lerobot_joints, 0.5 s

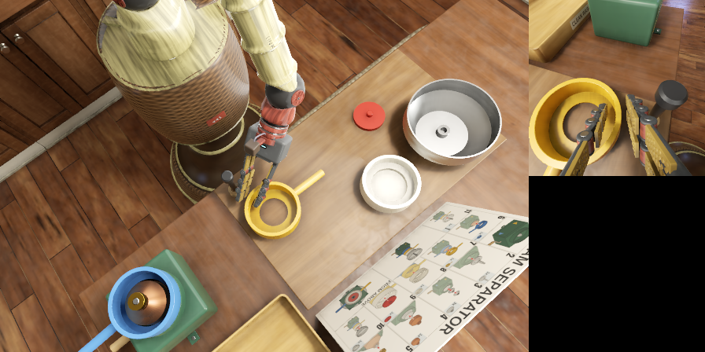R joints -20 6 57 103 -81 44 -22, 469 -55 61, 30 -61 -73, -89 -45 1, 30. Torso joints 190. Camera 764 -96 939, -34 10 -94, 54 83 -11
{"j1.pos": -19.9, "j2.pos": 6.3, "j3.pos": 56.9, "j4.pos": 102.7, "j5.pos": -80.9, "j6.pos": 44.2, "j7.pos": -22.2, "grip.pos": 23, "t1.pos": 190.4}

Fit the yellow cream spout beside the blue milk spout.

{"j1.pos": -19.8, "j2.pos": 7.2, "j3.pos": 58.1, "j4.pos": 101.5, "j5.pos": -82.2, "j6.pos": 43.9, "j7.pos": -20.6, "grip.pos": 23, "t1.pos": 190.5}
